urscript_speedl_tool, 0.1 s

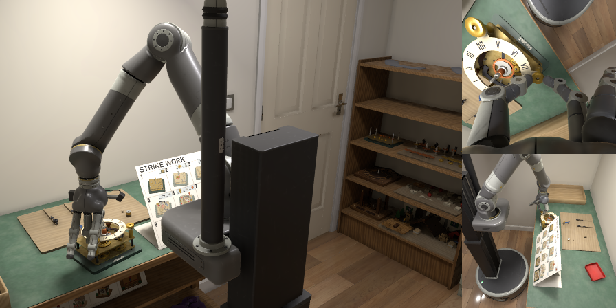R -408 721 1179, 0 100 1, -3 1 -100, 19, tips 0 -24 175, 30 121 160, 0 18 178, -30 122 160. Base. Camera 842, 1 35 94, 100 -3 0

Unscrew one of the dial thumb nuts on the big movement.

speedl(in_tool([0.001, -0.004, 0.001, 0.00, -0.08, -2.11]), a=5)
rq_move(248)
set_thumb([0.000, 0.000, 0.000])
set_index([0.000, 0.000, 0.000])
set_middle([0.000, 0.000, 0.000])
set_ring([0.000, 0.000, 0.000])
set_base([0.000, 0.000, 0.00])
